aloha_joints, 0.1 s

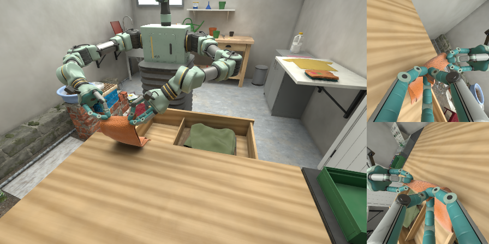R joints 82 29 -83 69 -71 45 -69, 694 -24 1017, 36 80 -49, 0 -52 -85, 0, tips 0 -4 145, 9 -2 146, -5 9 147. L joints 84 35 -84 73 -79 47 -64, 694 85 1019, 41 -72 -56, 4 -60 80, 2, tips 0 8 147, 8 -4 148, -8 -7 148. Torso joints 360. Base. Camera 1144 382 1358, -80 -19 -57, -24 97 1
[1.458, 0.615, -1.459, 1.282, -1.377, 0.827, -1.114, 0.02, 0.000, 0.008, 0.147, 0.008, -0.004, 0.148, -0.008, -0.007, 0.148, 1.427, 0.505, -1.450, 1.208, -1.245, 0.777, -1.208, 0.00, 0.000, -0.004, 0.145, 0.009, -0.002, 0.146, -0.005, 0.009, 0.147, 0.360, 0.000, 0.000, 0.000]

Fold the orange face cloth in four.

[1.451, 0.603, -1.456, 1.262, -1.381, 0.816, -1.135, 0.34, 0.000, -0.025, 0.122, -0.031, 0.017, 0.108, 0.030, 0.018, 0.108, 1.414, 0.495, -1.437, 1.181, -1.240, 0.776, -1.247, 0.33, 0.000, 0.024, 0.123, -0.030, -0.017, 0.109, 0.031, -0.018, 0.108, 0.360, 0.000, 0.000, 0.000]
